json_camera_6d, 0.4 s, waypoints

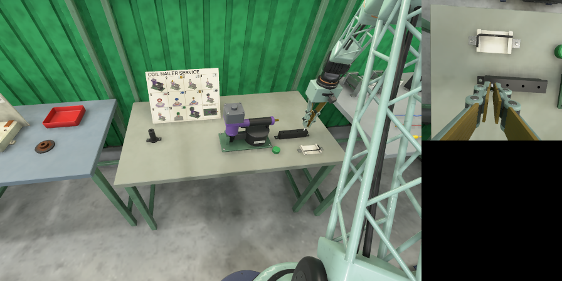R 528 -97 1065, 0 68 73, -100 4 -3, 7. Camera 815, 0 -68 -73
{"arm": {"position": [0.528, -0.097, 1.065], "rotation": [0.049, 0.732, -0.680, -0.999, 0.036, -0.033], "gripper": 0.007}}

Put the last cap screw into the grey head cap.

{"arm": {"position": [0.517, -0.140, 1.014], "rotation": [0.127, 0.726, -0.676, -0.992, 0.095, -0.085], "gripper": 0.000}}
